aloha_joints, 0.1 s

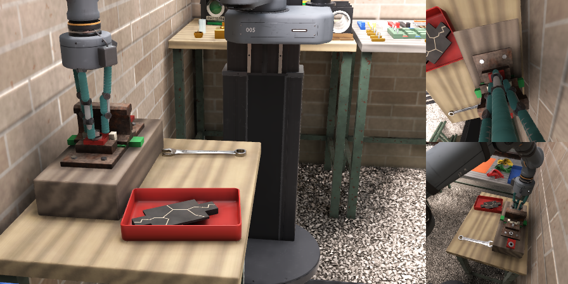R joints 18 17 58 67 -18 64 -83, 598 -318 142, 0 0 -100, 52 -86 0, 29. Torso joints 804. Base. Camera 1583 81 521, -92 -14 -37, -14 99 -1
[0.310, 0.295, 1.015, 1.168, -0.312, 1.122, -1.450, 0.23, 0.804, 0.000, 0.000, 0.000]

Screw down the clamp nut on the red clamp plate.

[0.386, 0.198, 1.005, 1.191, -0.304, 1.114, -1.927, 0.23, 0.804, 0.000, 0.000, 0.000]
